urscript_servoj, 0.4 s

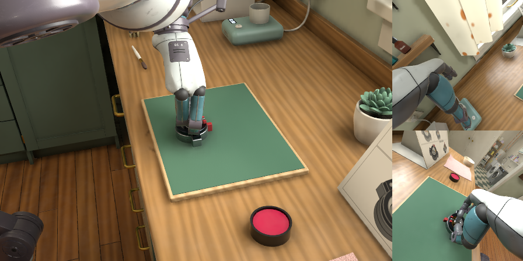R joints 149 13 -111 107 -81 104 -14, 638 24 35, -1 3 -100, 19 -98 -3, 10, tips 23 36 134, 26 77 135, 9 56 79. L joints 121 61 -46 99 72 -98 29, 755 415 296, 0 0 -100, -100 0 0, 119, tips 22 14 152, 30 -130 154, 6 -130 154. Torso joints 286. Camera 724 -636 491, -9 81 -58, 100 9 -4
servoj([2.5941, 0.2282, -1.9359, 1.8733, -1.4057, 1.8171, -0.2364]) # right
rq_move(233) # right
set_thumb([0.023, 0.036, 0.134]) # right
set_index([0.026, 0.077, 0.135]) # right
set_middle([0.009, 0.056, 0.079]) # right
servoj([2.1077, 1.0703, -0.8007, 1.7305, 1.2596, -1.7153, 0.5062]) # left
rq_move(0) # left
set_thumb([0.022, 0.014, 0.152]) # left
set_index([0.030, -0.130, 0.154]) # left
set_middle([0.006, -0.130, 0.154]) # left
set_torso([0.286])

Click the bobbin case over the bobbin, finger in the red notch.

servoj([2.5948, 0.2286, -1.9349, 1.8732, -1.4052, 1.8178, -0.2375]) # right
rq_move(255) # right
set_thumb([0.024, 0.042, 0.131]) # right
set_index([0.027, 0.070, 0.133]) # right
set_middle([0.009, 0.056, 0.078]) # right
